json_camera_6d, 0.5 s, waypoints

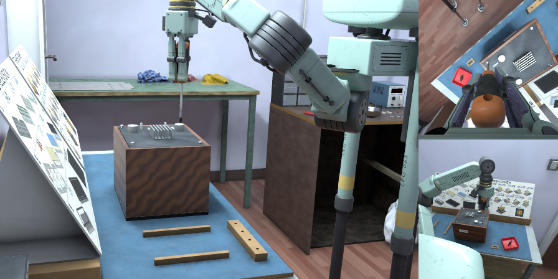R -70 -166 1247, -4 97 23, -37 20 -91, 28. Base. Camera 441, 4 -97 -24
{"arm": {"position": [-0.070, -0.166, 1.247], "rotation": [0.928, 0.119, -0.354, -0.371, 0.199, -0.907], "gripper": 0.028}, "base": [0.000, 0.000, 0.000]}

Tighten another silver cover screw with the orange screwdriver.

{"arm": {"position": [-0.069, -0.165, 1.244], "rotation": [0.803, -0.112, 0.586, 0.595, 0.206, -0.777], "gripper": 0.000}, "base": [0.000, 0.000, 0.000]}
